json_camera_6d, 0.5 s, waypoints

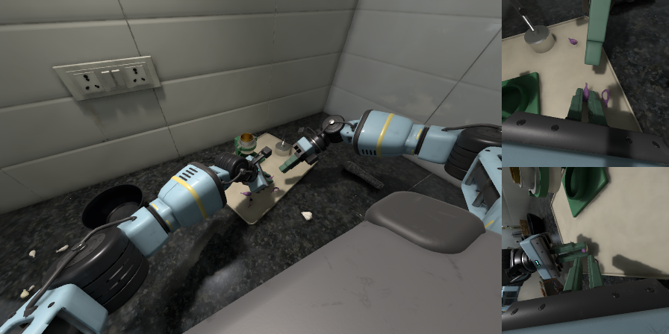R 118 7 617, -74 62 28, 52 24 82, 12. L 64 44 631, 55 21 80, 35 82 -46, 11. Base. Head -27 45. Camera 513, 0 -71 -71
{"right": {"position": [0.118, 0.007, 0.617], "rotation": [-0.436, -0.749, 0.498, 0.517, 0.245, 0.820], "gripper": 0.012}, "left": {"position": [0.064, 0.044, 0.631], "rotation": [0.755, -0.536, -0.378, 0.350, 0.817, -0.459], "gripper": 0.011}, "base": [0.000, 0.000, 0.000], "head": [-0.473, 0.785]}

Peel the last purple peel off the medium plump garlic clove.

{"right": {"position": [0.093, 0.026, 0.627], "rotation": [-0.437, -0.748, 0.499, 0.517, 0.245, 0.820], "gripper": 0.012}, "left": {"position": [0.064, 0.044, 0.632], "rotation": [0.754, -0.538, -0.378, 0.351, 0.816, -0.460], "gripper": 0.002}, "base": [0.000, 0.000, 0.000], "head": [-0.473, 0.785]}
